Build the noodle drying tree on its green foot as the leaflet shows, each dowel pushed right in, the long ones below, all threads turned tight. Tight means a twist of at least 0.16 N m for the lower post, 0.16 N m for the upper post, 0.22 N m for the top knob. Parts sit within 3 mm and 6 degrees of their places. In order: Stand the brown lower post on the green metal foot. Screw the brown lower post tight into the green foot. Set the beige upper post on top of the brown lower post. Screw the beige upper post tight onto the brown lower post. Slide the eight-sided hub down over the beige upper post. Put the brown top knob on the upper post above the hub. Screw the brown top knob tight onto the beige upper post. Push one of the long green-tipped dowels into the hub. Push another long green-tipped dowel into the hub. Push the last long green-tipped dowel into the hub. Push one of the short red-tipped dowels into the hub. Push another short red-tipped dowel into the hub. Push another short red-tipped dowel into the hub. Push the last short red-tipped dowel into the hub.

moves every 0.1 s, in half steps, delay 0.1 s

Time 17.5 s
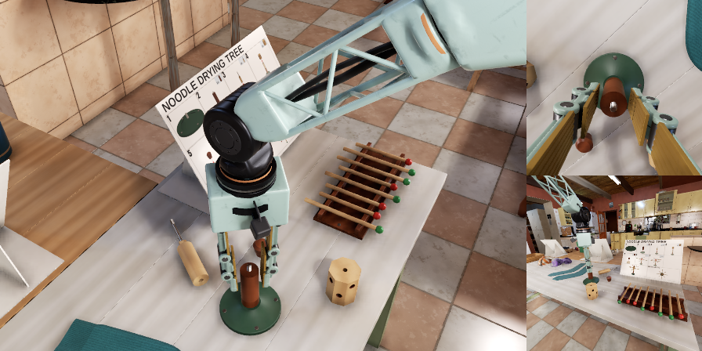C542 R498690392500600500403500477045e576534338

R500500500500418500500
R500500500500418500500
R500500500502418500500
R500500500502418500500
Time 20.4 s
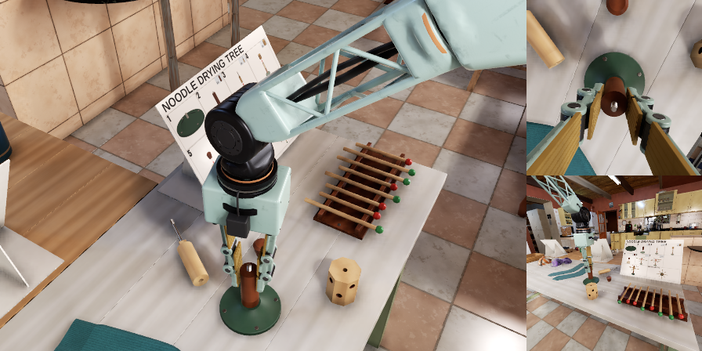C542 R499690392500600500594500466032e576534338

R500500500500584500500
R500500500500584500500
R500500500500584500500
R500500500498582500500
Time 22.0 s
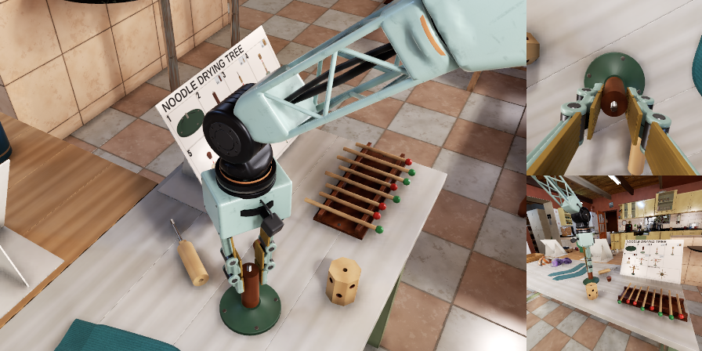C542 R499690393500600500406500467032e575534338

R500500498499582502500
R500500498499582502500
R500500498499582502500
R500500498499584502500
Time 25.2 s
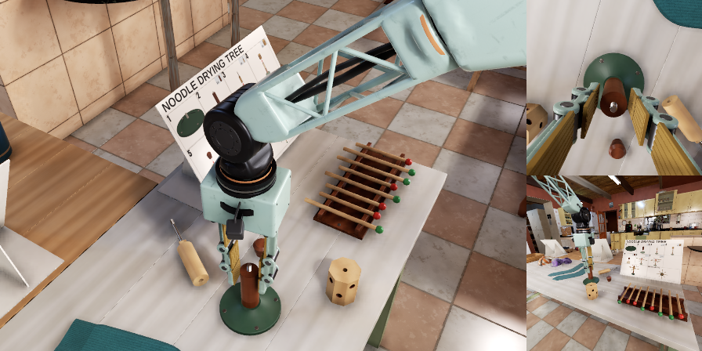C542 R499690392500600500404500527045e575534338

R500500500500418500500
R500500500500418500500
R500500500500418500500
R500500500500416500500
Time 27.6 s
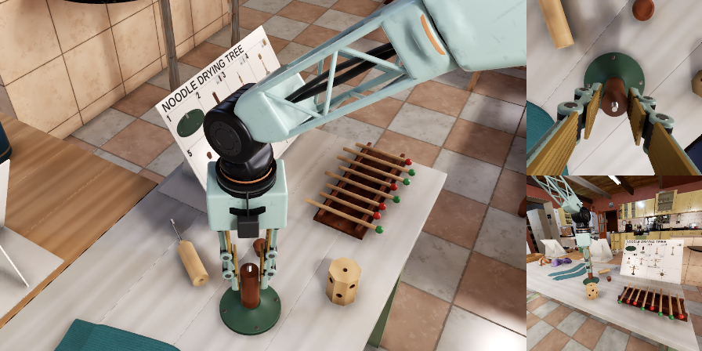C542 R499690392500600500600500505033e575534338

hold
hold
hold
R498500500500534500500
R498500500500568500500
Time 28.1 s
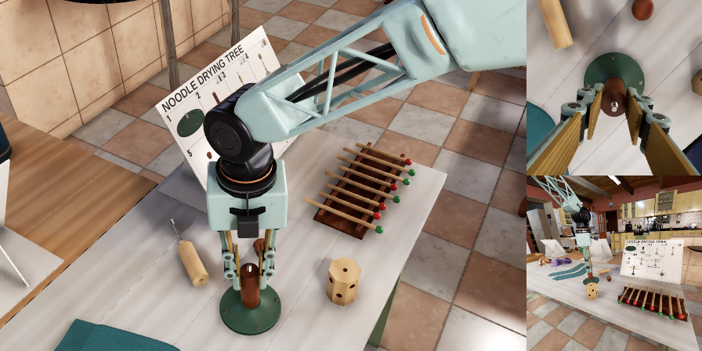C542 R499690392500600500600500504032e575534338

R500500500500582500500
R500500500500582500500
R500500500500582500500
R500500500500582500500
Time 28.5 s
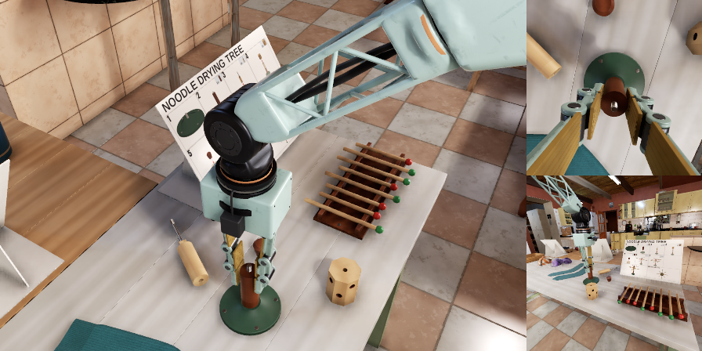C542 R499690392500600500584500445032e575534338

R500500500500582500500
R500500500500584500500
R500500500500582500500
R500500500500582500500
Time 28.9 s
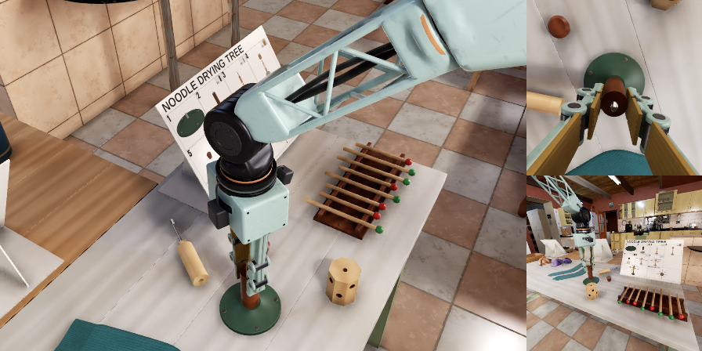C542 R499690392500600500544500410032e575534338

R500500500500582500500
R500500500500582500500
R500500500500582500500
R500500500500582500500
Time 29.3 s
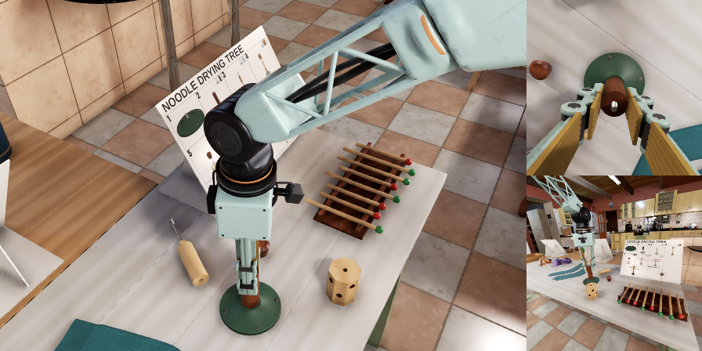C542 R499690393500600500484500401032e575534338

R500500498500584500500
R500500498500582500500
R500500498498582500500
R500500500498582500500
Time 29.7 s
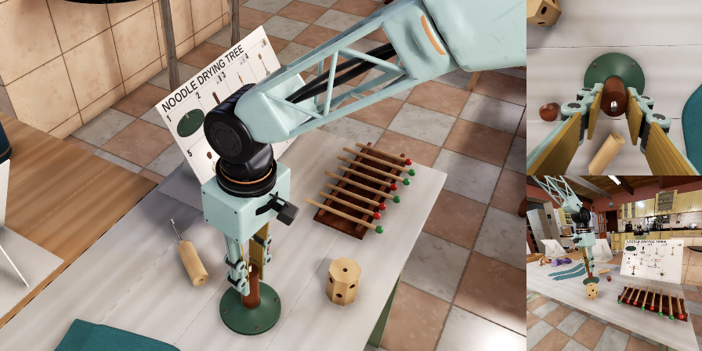C542 R499690393500600500430500428032e575534338

R500500498500582500500
R500500498500584500500
R500500498498582500500
R500500498498582500500
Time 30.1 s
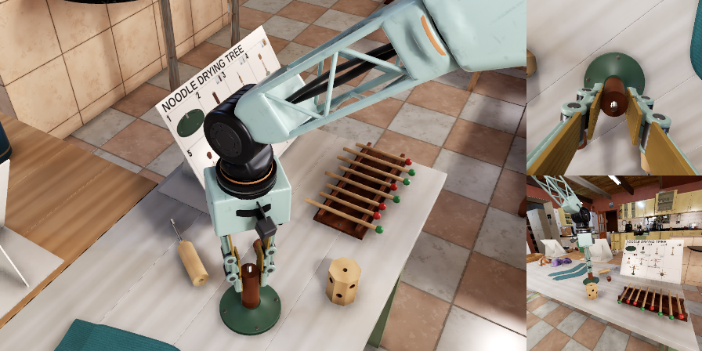C542 R499690393500600501402500482032e575534338

R500500498498582500500
R500500498500582500500
R500500498500582500500
R498500499498584500500
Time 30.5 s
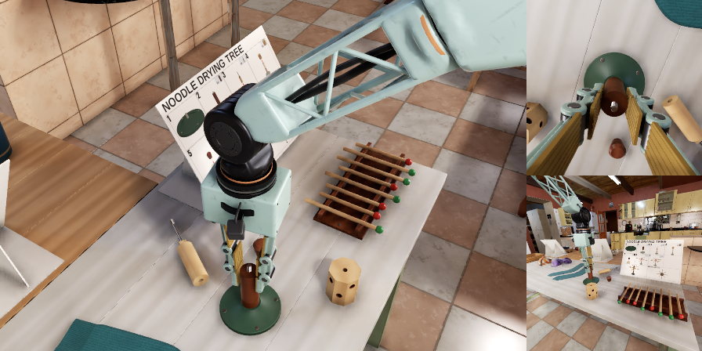C542 R499690393500600500409500541032e575534338

R498500499499584502500
R498500499500582502500
R498500499500582500500
R498500499500582500500
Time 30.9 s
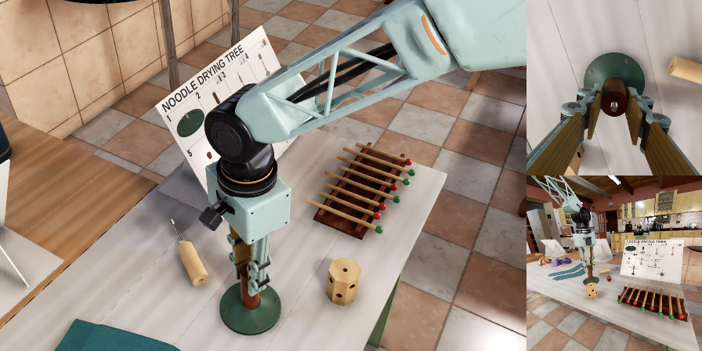C542 R499690393500600500449500586032e575534338

R498500499500582502500
R498500499500582502500
R498500499500584502500
R498500500500568500512
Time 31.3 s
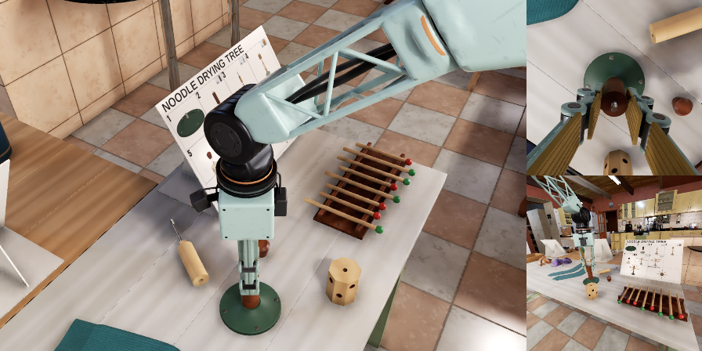C542 R499690392500600500508500600032e575534338

R498500500500534500500
hold
R500500498500500502500
hold
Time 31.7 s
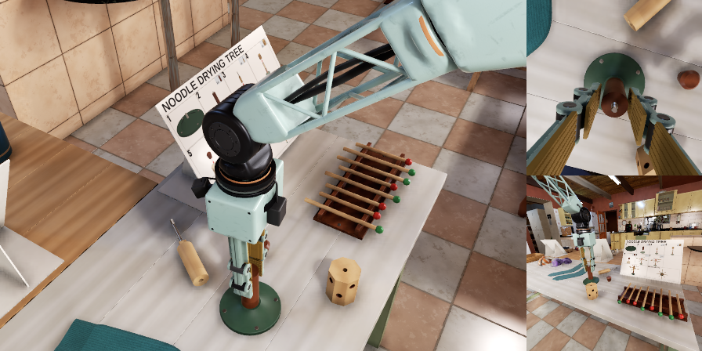C542 R498690392500600500538500592045e575534338

R500500500
R499500502500484500500
R500500500500452500500
R500500500500426500500
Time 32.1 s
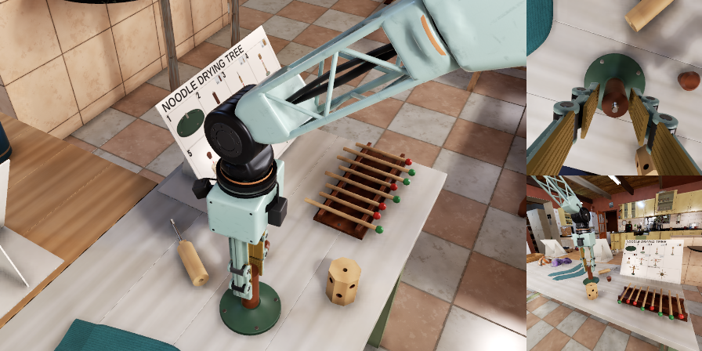C542 R498690392500600500530500595045e575534338

R500500500500418500500
R500500500500416500500
R500500500500418500500
R500500500500418500500
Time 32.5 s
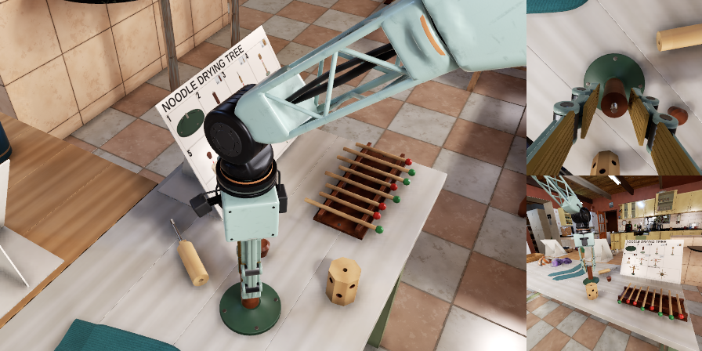C542 R499690392500600500478500598045e575534338

R500500500500418500500
R500500500500418500500
R500500500500416500500
R500500500500418500500
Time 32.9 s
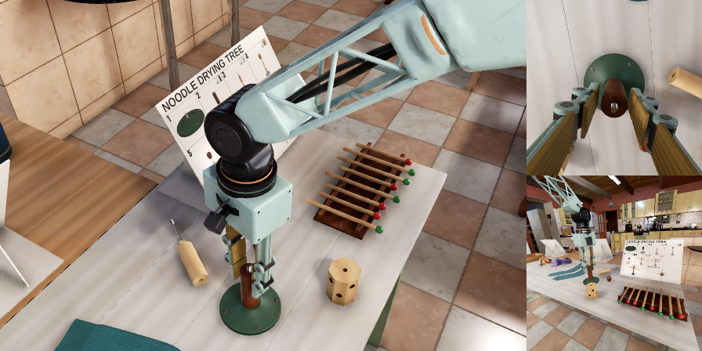C542 R499690392500600500426500567045e575534338

R500500500500418500500
R500500500500418500500
R500502500500418500500
R500500500500418500500
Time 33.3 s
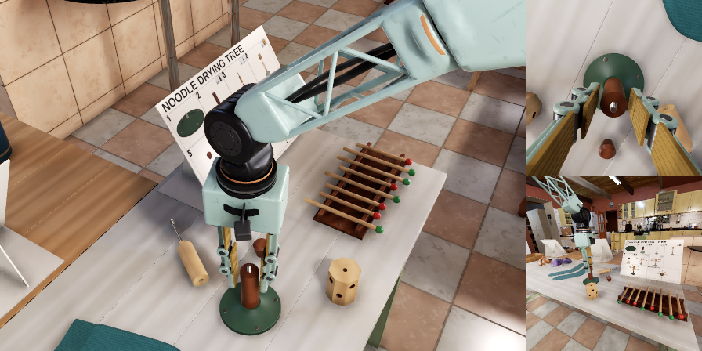C542 R498690392500600500401500512045e575534338

R500500500500416500500
R500500500500416500500
R500500500500418500500
R500500500500418502500
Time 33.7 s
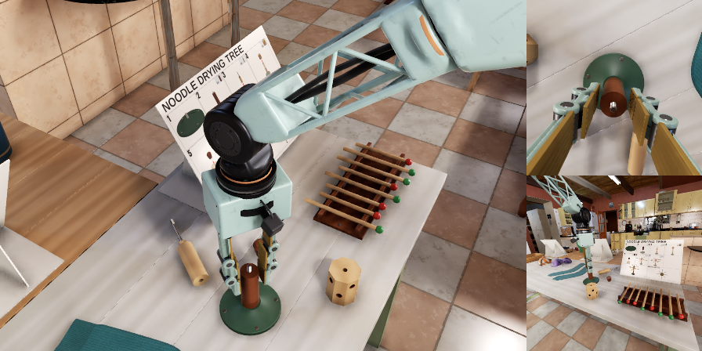C542 R499690392500600500412500453045e575534338

R500500500500418502500
R500500500502418500500
R500500500502418500500
R500500500500418500500
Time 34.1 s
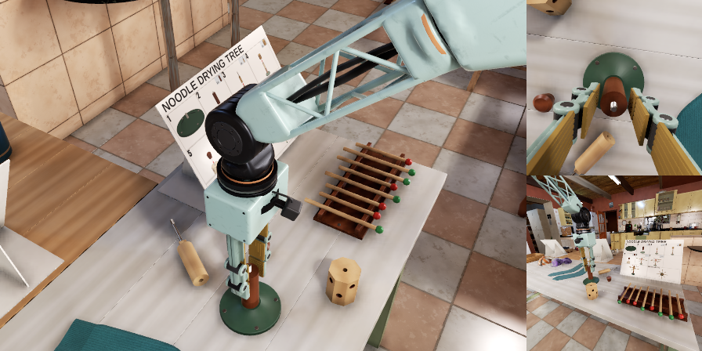C542 R499690392500600500455500411045e575534338

R500498502500418500500
R500500500500418500500
R500500498500418500500
R500500500500418500500
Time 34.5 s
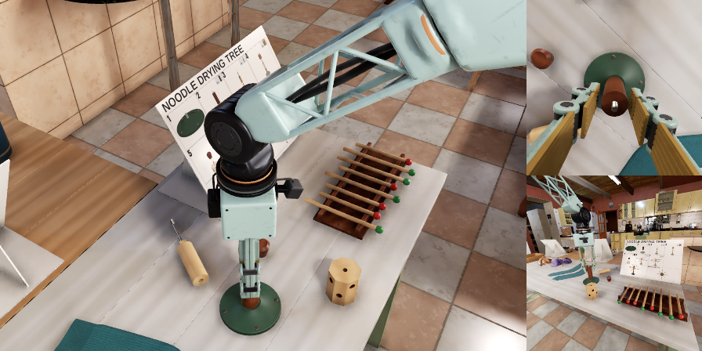C542 R499690392500600500521500402045e575534338

R500500500500418500500
R500500500500418500500
R500500500500418500500
R500500500500418500500
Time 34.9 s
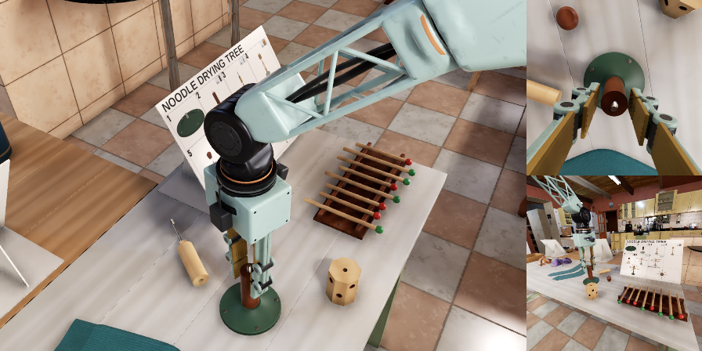C542 R498690392500600500574500432045e575534338

R500500500500418500500
R500500500500418502500
R500500500500420502474
R502500500500444500500
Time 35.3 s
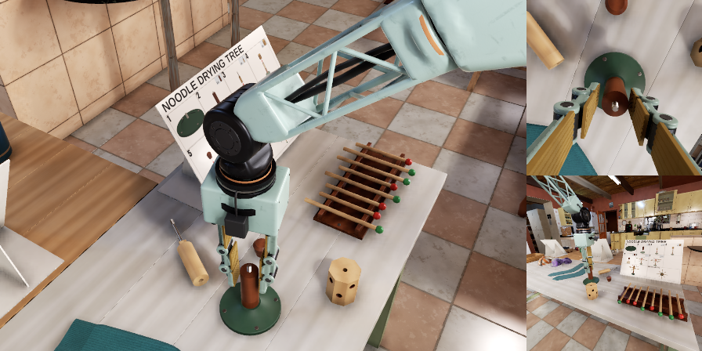C542 R498690392500600500598500479045e575534338

hold
hold
hold
hold
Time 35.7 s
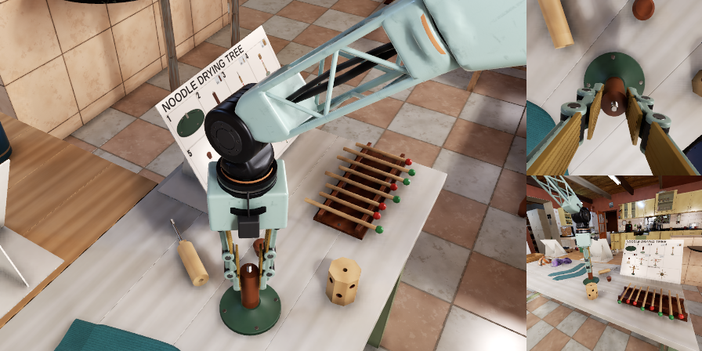C542 R499690392500600500600500504032e575534338

R498500500500534500500
R498502500500566500500
R498502500500582500500
R500502500500582500500
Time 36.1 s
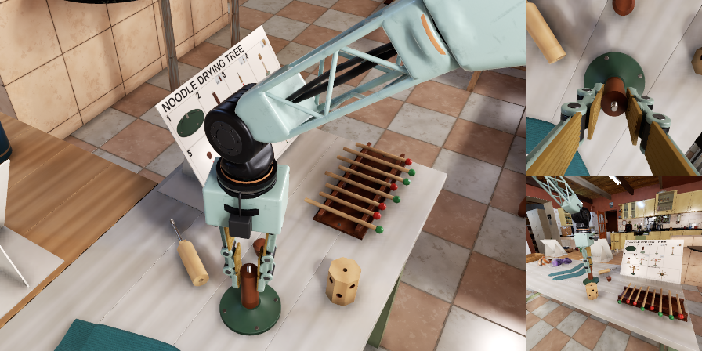C542 R499690392500600500596500473032e575534338

R500502500500582500500
R500502500500582500500
R500502500500582500500
R500502500500582500500
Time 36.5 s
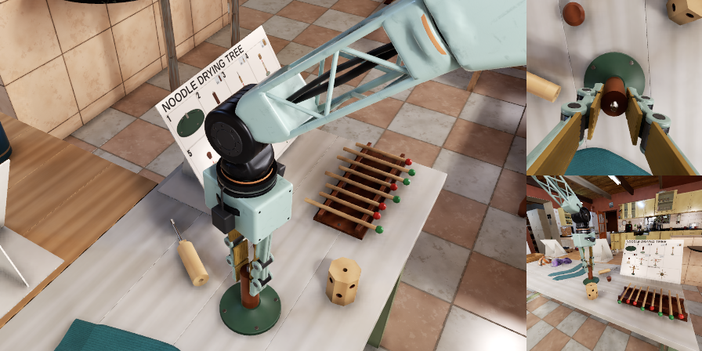C542 R499690392499600500564500423032e575534338

R500502500500582500500
R500502500500582500500
R500500500500582500500
R500500500498582500500
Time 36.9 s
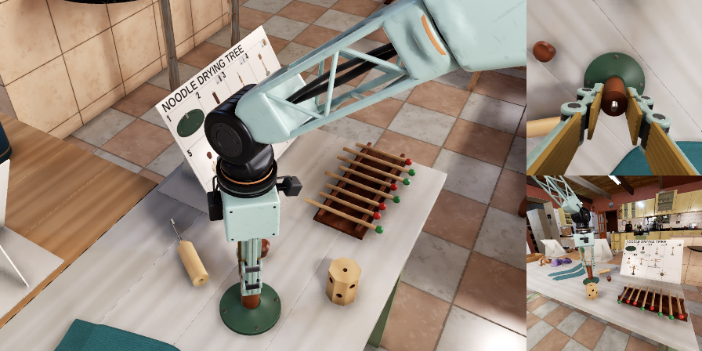C542 R498690392500600500508500400032e575534338

R500500500498582500500
R500500500498582500500
R500500498498582500500
R500500498498580500500
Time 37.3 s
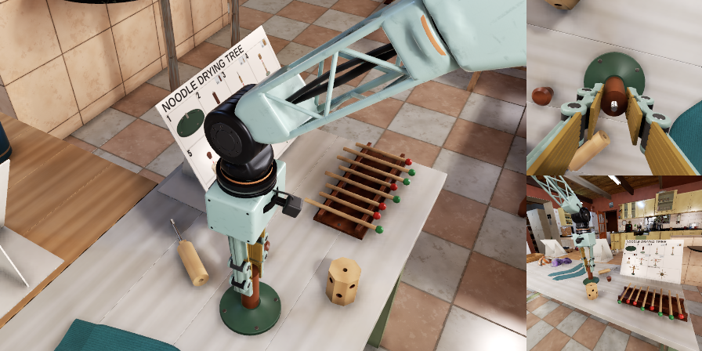C542 R499690393500600501443500418032e575534338

R500500498498580500500
R500500498498582500500
R500500498498582500500
R500500498498582500500
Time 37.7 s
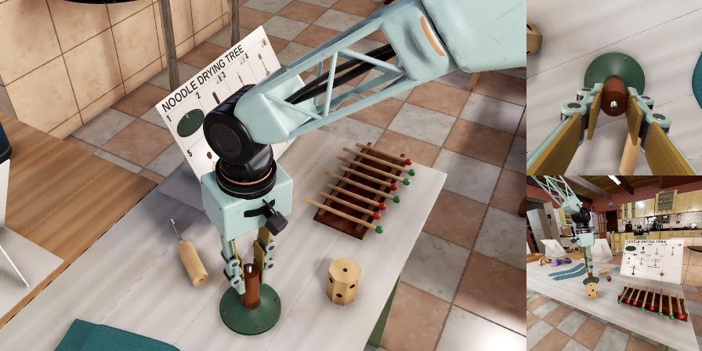C542 R499690393500600501410500457032e575534338

R500502498498582500500
R500502498499582502500
R500502498499582502500
R500502498498582500500
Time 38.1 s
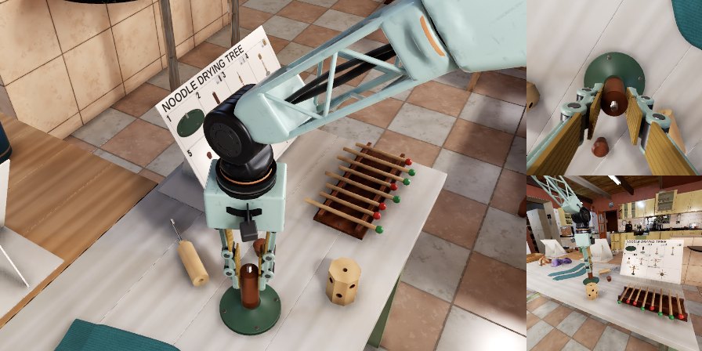C542 R499690393500600500403500524032e575534338

R500502498499582502500
R500502498499582502500
R498500499498582500500
R498500499500582500500
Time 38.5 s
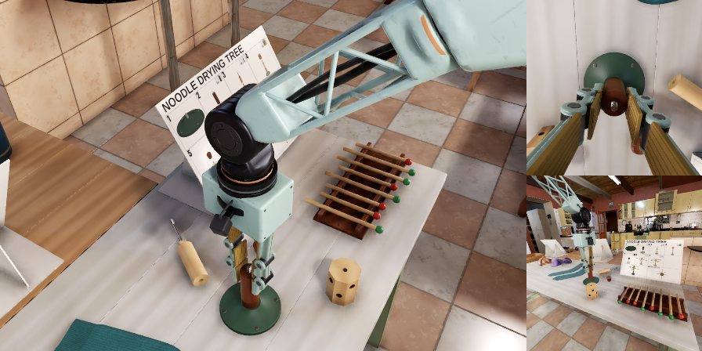C542 R499690393500600500428500569033e575534338

R498502499500584500500
R500500500500586500500
R502500500500588502500
R502500500500584502500
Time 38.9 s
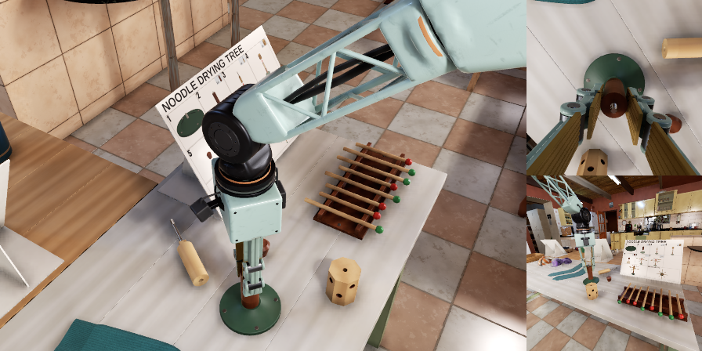C542 R498691392500600500480500598033e575535338

R500500500498576499500
R500500500498564499500
R500500500498550499500
R500500498500532500500
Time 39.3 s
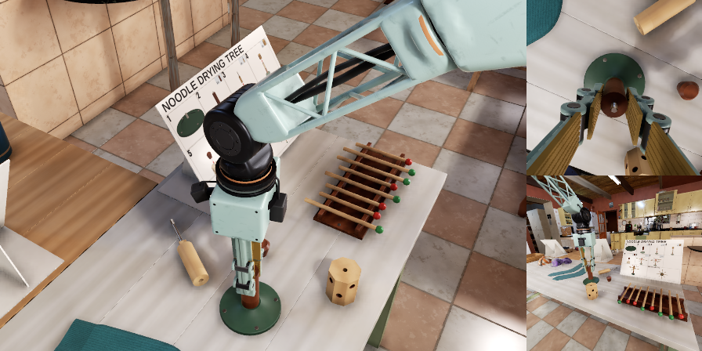C542 R499691393500600500529500596033e575534338

hold
hold
R500500500500500500500
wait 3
R500500498500502500517
hold
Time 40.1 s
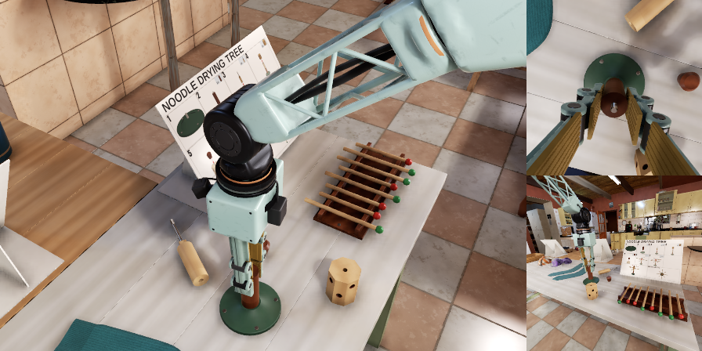C542 R498691393500600500537500593032e575535338

hold
hold
hold
hold
hold
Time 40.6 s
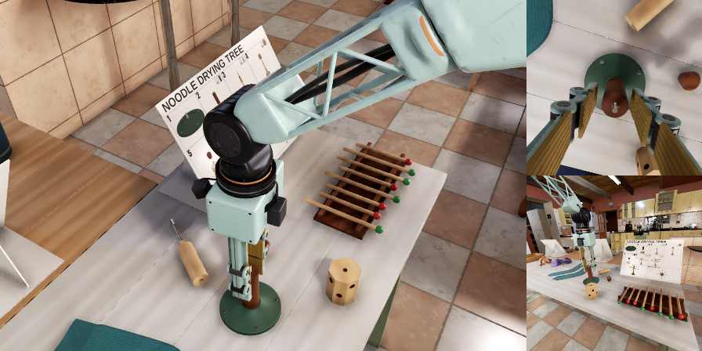C542 R498690392500600500538500593050e575534338

R500488500
R500472500500498500500
R500454502500488500500
R497448503500476500500
R495450505500458500500
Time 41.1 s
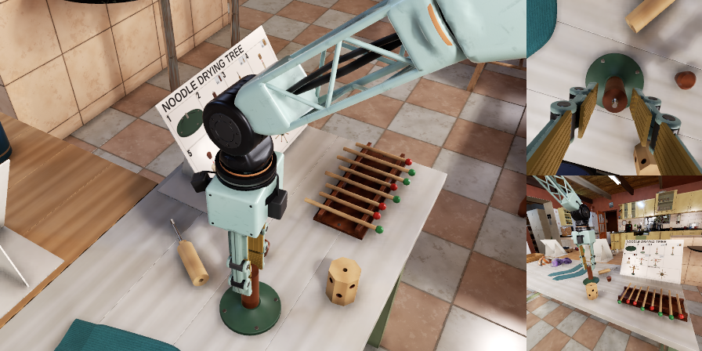C542 R498685392500600500534500594050e577531337

R491456506500442500500
R492466508500430498500
R490474510500422498503
R490480510500420500500
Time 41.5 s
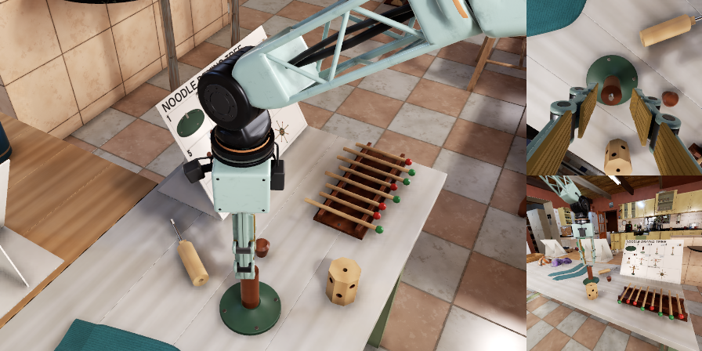C542 R497676394500600500496500600050e579528336

R488480511500420500500
R488480509500420500500
R488486509500420500500
R486492511500422500500
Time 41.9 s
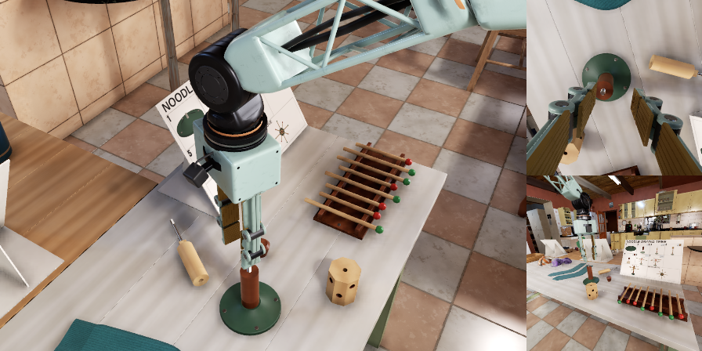C542 R495671396500600500440500580053e578529336

R487496513500422500500
R483504516500422500500
R483510516500420500500
R481512517500420502500
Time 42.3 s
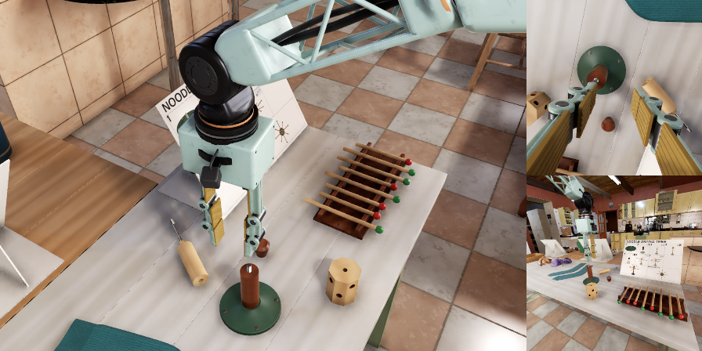C542 R492670399500600500406500534053e577532338

R481510515500420502500
R483510514500420502500
R481512517502420501500
R483510516502420501500
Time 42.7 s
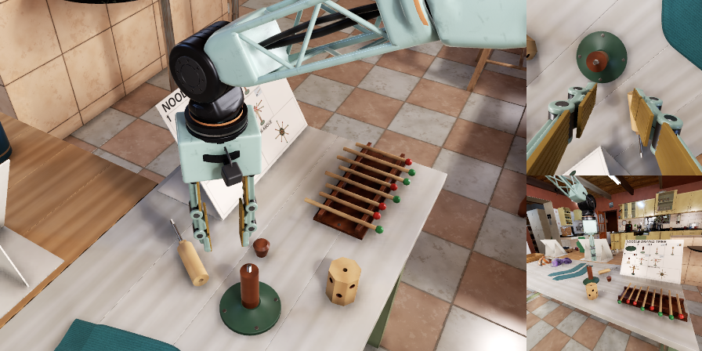C542 R488673402500600499403500475053e574537340

R483508516500422502500
R483512516500422500500
R481512517502420500500
R481510515502420501500
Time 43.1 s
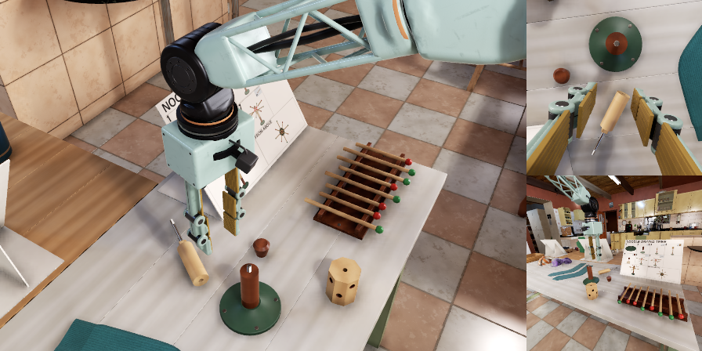C542 R484675405500600499433500425053e572543342

R481510517500420502503
R483510516500422502500
R481512517500422502500
R481510515500422502500
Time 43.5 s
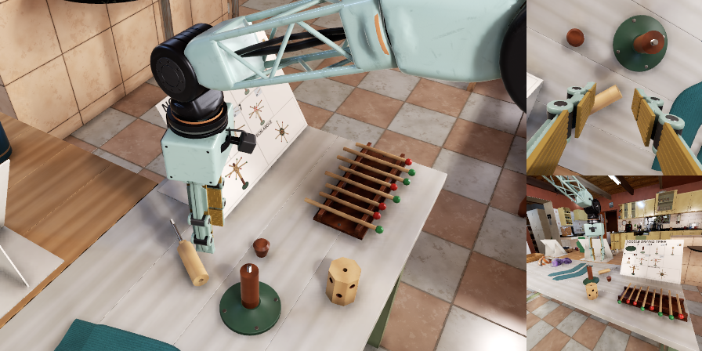C542 R480677409500600499487499401056e569550344

R481510517502420501500
R483514516502420501500
R483510516500420502500
R483508516500420500500
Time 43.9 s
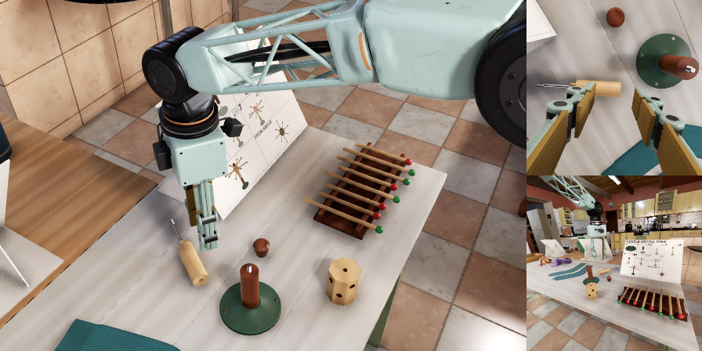C542 R476679412500600500551500414056e566559347

R481512517500420502500
R481512515502422501500
R481512517502422501500
R481510515500420502500
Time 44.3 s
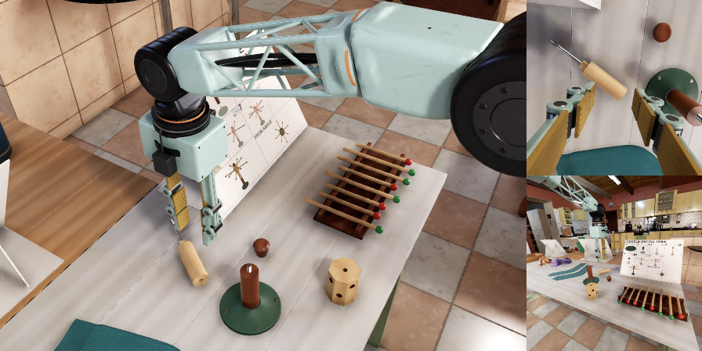C542 R473681415500600500587500450056e565565348

R483512516500420500500
R481512517500422502500
R481516515500426502500
R487518513500438502500
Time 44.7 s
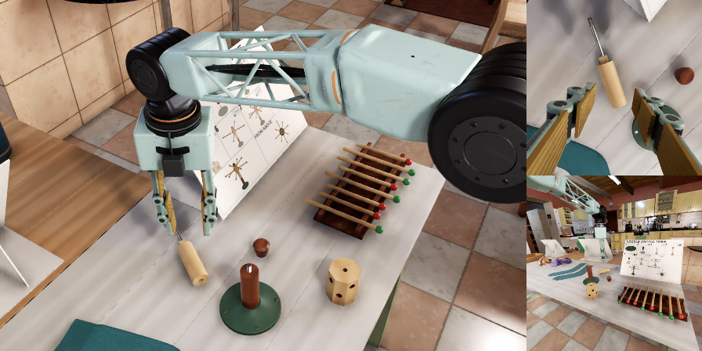C542 R469683418500600499600500507056e562576350

R488522511502454501500
R493520506502472500500
R497518503500484500500
hold
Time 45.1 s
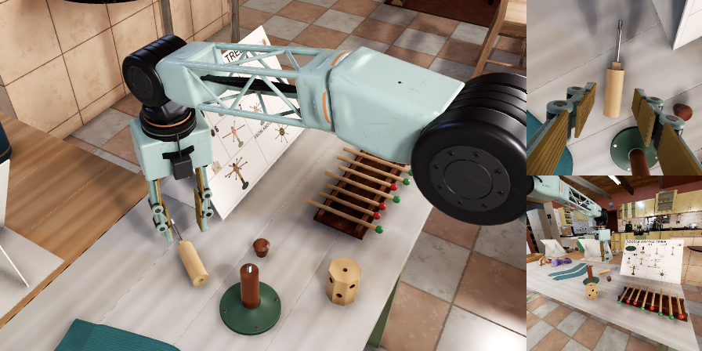C542 R467687421500600500591500542056e560584352

R499502502
hold
hold
R500516500
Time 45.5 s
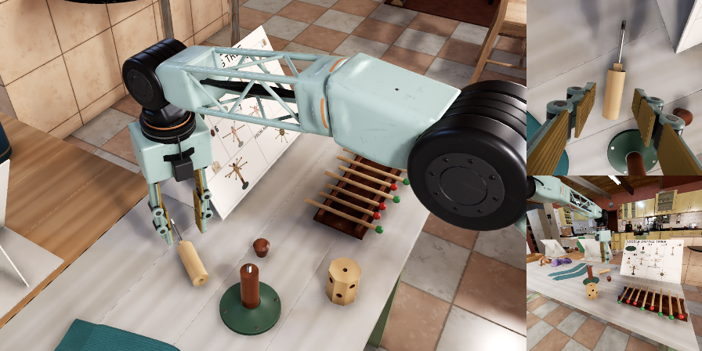C542 R466688421500600500590500544056e560586352

R500532500
R500560500
R500576500
R498578500
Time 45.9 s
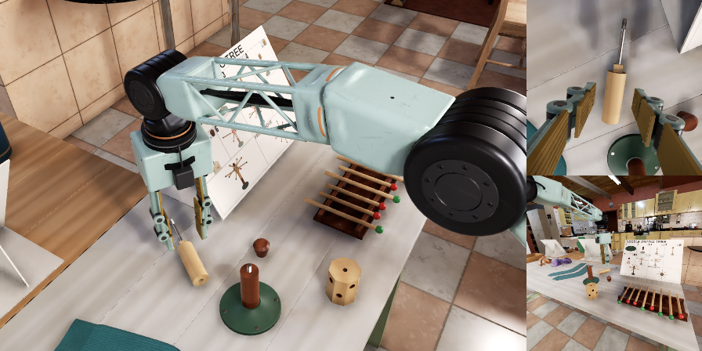C542 R466697421500600499590500544056e559592353

R500564500
R500540500502500501500
R499524502
hold
